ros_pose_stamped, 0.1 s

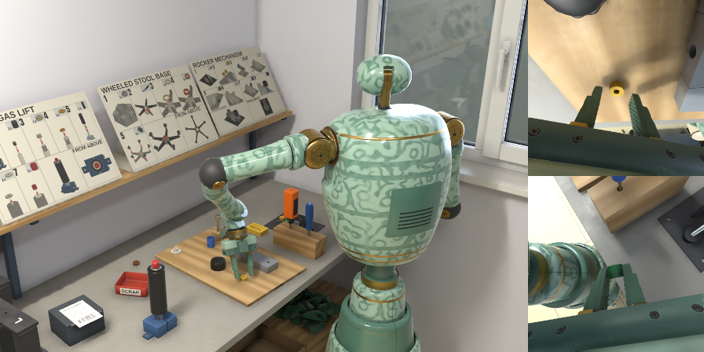R 249 -15 109, -10 52 -85, 98 17 -1, 20. L 149 437 38, -37 -2 -93, 3 -100 1, 40. Base. Camera -1556 1062 1164, 85 -35 -39, -38 -93 0
right_pose: {position: {x: 0.2493, y: -0.0146, z: 0.1087}, orientation: {x: -0.618, y: -0.736, z: -0.176, w: 0.214}}
right_gripper: {position: 0.0204}
left_pose: {position: {x: 0.1490, y: 0.4365, z: 0.0376}, orientation: {x: 0.982, y: 0.012, z: -0.188, w: 0.007}}
left_gripper: {position: 0.0396}
base: {forward: 0.0000, left: 0.0000, turn_left: 0.000}

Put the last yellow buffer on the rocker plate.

right_pose: {position: {x: 0.2493, y: -0.0146, z: 0.1086}, orientation: {x: -0.618, y: -0.736, z: -0.176, w: 0.214}}
right_gripper: {position: 0.0096}
left_pose: {position: {x: 0.1482, y: 0.4360, z: 0.0283}, orientation: {x: 0.982, y: 0.012, z: -0.187, w: 0.006}}
base: {forward: 0.0001, left: -0.0001, turn_left: 0.000}
